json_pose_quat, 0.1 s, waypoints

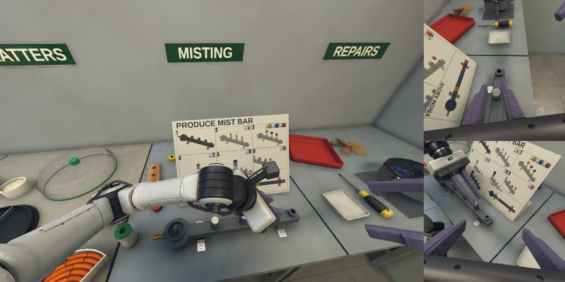R 411 -280 206, 33 65 -69, 89 -46 0, 128. L 412 -90 112, 41 -57 -71, -81 -58 0, 30. Base. Head 15 36. Camera 155 23 504, 78 21 -59, 26 -96 0
{"right": {"position": [0.411, -0.280, 0.206], "rotation": [0.206, -0.784, -0.477, -0.339], "gripper": 0.128}, "left": {"position": [0.412, -0.090, 0.112], "rotation": [0.172, 0.824, -0.422, 0.338], "gripper": 0.030}, "base": [0.000, 0.000, 0.000], "head": [0.266, 0.626]}

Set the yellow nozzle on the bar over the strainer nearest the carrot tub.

{"right": {"rotation": [0.208, -0.780, -0.480, -0.343]}, "left": {"position": [0.399, -0.040, 0.136], "rotation": [0.147, 0.860, -0.384, 0.303], "gripper": 0.040}}
